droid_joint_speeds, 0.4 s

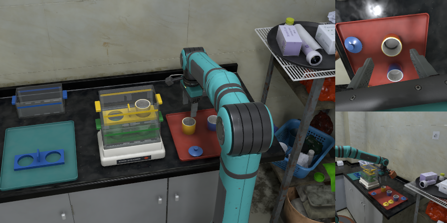R joints -20 -1 111 0 70 80, 592 191 863, 0 1 -100, 87 50 0, 73. Base. Camera -653 77 1893, 75 12 -65, 18 -98 2

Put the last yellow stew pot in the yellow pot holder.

[0.01, 0.03, 0.08, 0.00, -0.11, -0.01, 0.34, 0.000, 0.000, 0.000]
